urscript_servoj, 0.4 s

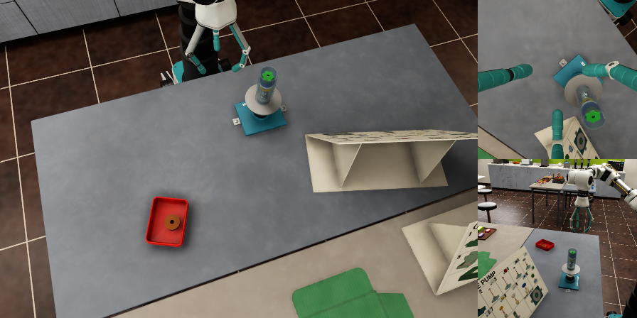R joints 131 40 -113 103 -61 86 137, 455 -107 1122, 0 1 -100, -18 98 1, 71, tips 0 -42 199, 36 21 199, -36 21 199. Torso joints 344. Base. Camera 934 -310 1791, -32 19 -93, 43 90 4
servoj([2.2860, 0.6925, -1.9733, 1.8037, -1.0706, 1.5076, 2.3830])
rq_move(152)
set_thumb([0.000, -0.042, 0.199])
set_index([0.036, 0.021, 0.199])
set_middle([-0.036, 0.021, 0.199])
set_torso([0.344])
set_base([0.000, 0.000, 0.0000])

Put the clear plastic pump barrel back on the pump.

servoj([2.3089, 0.7736, -1.9831, 1.8419, -1.0829, 1.5473, 2.3487])
rq_move(151)
set_middle([-0.037, 0.021, 0.199])
